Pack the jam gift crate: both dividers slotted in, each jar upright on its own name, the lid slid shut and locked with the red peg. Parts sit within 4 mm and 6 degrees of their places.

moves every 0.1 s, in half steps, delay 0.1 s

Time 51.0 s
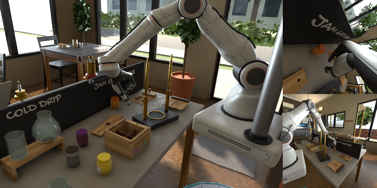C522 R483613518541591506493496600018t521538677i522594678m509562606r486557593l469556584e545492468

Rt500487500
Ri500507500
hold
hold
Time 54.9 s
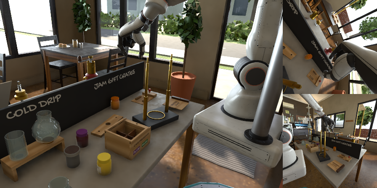C522 R489547511509591541404497528037t521525677i521607678m509562606r486557593l469556584e614462455

R506490499498460501500
R504500503498462501500
R500506504496468502500
R498514505496470500500
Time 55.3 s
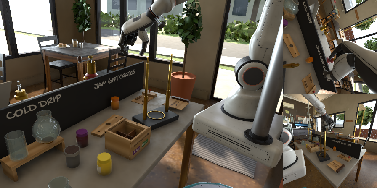C522 R489546511496590542400496499037t521525677i521607678m509562606r486557593l469556584e618463453

R497520506497470499500
R491532509498472501500
R486540512498472501500
R483546514497472499500
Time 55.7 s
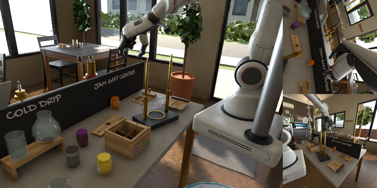C522 R486552513487591540403497477037t521525677i521607678m509562606r486557593l469556584e614462454

R476560518498472501500
R467580523498472501500
R461592525498476501500
R459594525498482501500
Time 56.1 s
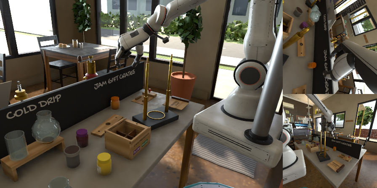C522 R479568517480591536409497458037t521525677i521607678m509562606r486557593l469556584e599463463

R462592523500484500500
R464592522501484502500
R468590520499486503500
R471588518499488503500
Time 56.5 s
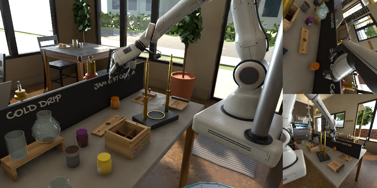C522 R470588522476591534415497448037t521525677i521607678m509562606r486557593l469556584e581469475

R482574510499492503500
R494558501
R501532497501498502500
R504512498
